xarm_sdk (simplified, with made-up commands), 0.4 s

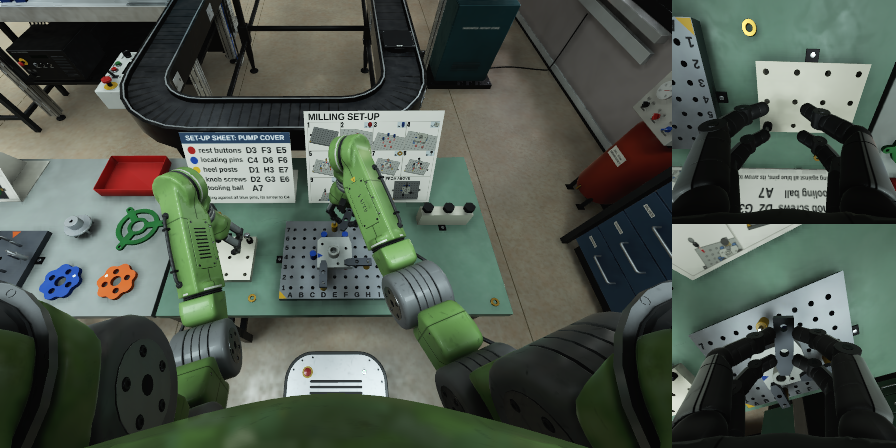R 519 -31 124, 0 0 -100, -34 -94 0, 16, tips 18 -16 146, 18 17 146, -18 17 146, -18 -16 146. L 429 305 120, 0 0 -100, -1 100 0, 34, tips 18 25 147, 18 -25 147, -18 -25 147, -18 25 147. Base. Head 0 60. Camera 100 1 809, 50 0 -87, 0 -100 0
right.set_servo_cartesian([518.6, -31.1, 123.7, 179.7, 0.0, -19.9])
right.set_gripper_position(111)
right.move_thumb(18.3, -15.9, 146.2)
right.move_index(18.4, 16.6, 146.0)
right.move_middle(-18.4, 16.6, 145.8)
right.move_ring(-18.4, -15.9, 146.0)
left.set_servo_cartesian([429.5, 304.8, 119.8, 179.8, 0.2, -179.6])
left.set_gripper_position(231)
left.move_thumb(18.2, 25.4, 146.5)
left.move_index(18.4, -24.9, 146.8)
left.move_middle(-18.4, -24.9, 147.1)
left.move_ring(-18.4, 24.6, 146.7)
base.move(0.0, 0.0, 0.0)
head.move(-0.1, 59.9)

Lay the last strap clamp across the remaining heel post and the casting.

right.set_servo_cartesian([512.1, 4.1, 90.1, 179.8, 0.2, 0.1])
right.set_gripper_position(12)
right.move_thumb(18.3, -2.3, 140.9)
right.move_index(18.4, -2.5, 138.5)
right.move_middle(-18.4, -2.1, 138.3)
right.move_ring(-18.4, 3.0, 138.6)
left.set_servo_cartesian([429.6, 305.0, 119.7, 179.9, 0.2, -179.6])
left.set_gripper_position(232)
left.move_thumb(18.2, 26.1, 146.5)
left.move_index(18.4, -25.0, 146.7)
left.move_middle(-18.4, -25.2, 147.1)
left.move_ring(-18.4, 24.4, 147.0)
base.move(0.1, 0.0, 0.0)
head.move(0.0, 59.9)
